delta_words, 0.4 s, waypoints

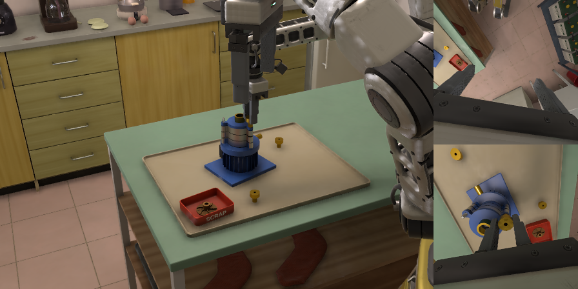R 74 612 1251, 0 100 0, 40 0 -92, 26. L 47 274 686, 0 100 0, -37 0 -93, 110. Base. Camera 804, -1 49 87, 100 3 0

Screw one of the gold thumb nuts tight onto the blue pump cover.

R right 0 ccw 47 open 15 L near 1 B500500500
